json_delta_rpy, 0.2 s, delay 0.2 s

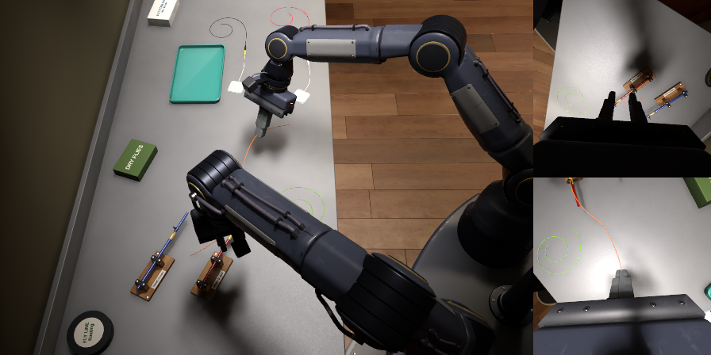R 628 -37 82, 4 44 -90, 100 -7 1, 0. L 482 261 161, 0 0 -100, 61 79 0, 24. Camera 165 536 1011, 34 -43 -84, -82 -57 -5

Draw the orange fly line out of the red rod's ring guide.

{"right": {"position": {"x": 18.6, "y": -39.3, "z": 7.0}, "rotation": {"roll": 0.0, "pitch": 0.0, "yaw": -2.2}}, "left": {"position": {"x": 5.9, "y": -27.8, "z": -15.1}, "rotation": {"roll": 0.0, "pitch": 0.1, "yaw": -7.4}}}
